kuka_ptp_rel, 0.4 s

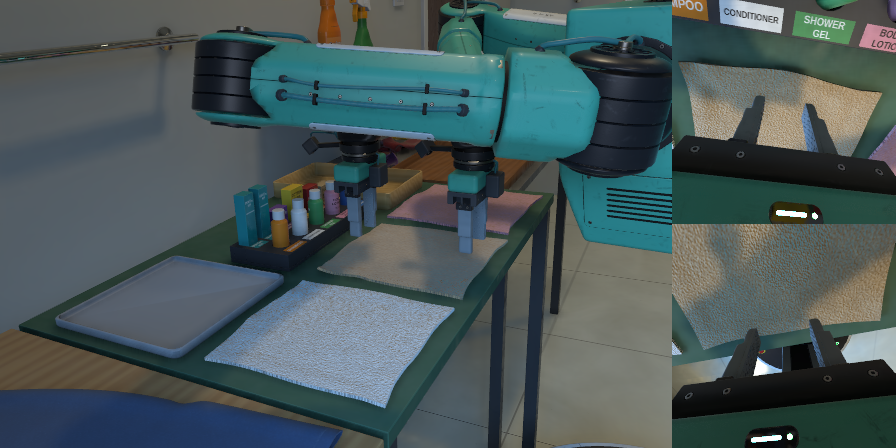R joints 99 7 -105 128 -91 74 -64, 309 38 799, 0 0 -100, 7 -100 0, 56. L joints 98 26 -106 109 92 -76 86, 510 55 797, 0 0 -100, 7 -100 0, 43. Torso joints 493. Base. Camera -68 942 1173, 55 -77 -33, -82 -57 -6

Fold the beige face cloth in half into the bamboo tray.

R: PTP_REL {A1 -0.64, A2 -0.07, A3 -0.73, A4 -0.46, A5 -0.82, A6 -0.29, A7 -0.75}
L: PTP_REL {A1 -0.56, A2 -0.49, A3 -0.41, A4 -0.54, A5 -0.55, A6 0.03, A7 0.06}
L: GRIP(55.9)
